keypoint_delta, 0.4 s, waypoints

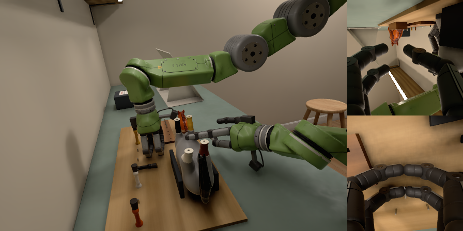R -95 353 552, 7 100 0, -1 0 -100, 0, tips 19 -8 130, 18 5 130, -18 7 130, -18 -8 130. L 85 279 526, -60 21 77, -80 -6 -60, 21, tips 18 4 145, 18 -33 147, -18 -33 146, -18 109 122. Base. Camera 359, -5 38 92, 99 12 0

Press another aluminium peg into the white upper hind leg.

R498486500501501500501501500t500501499i500498498m500497499r500503499 L500513499501506500508499505t500500500i500500500m500500500r500497503 B500500500
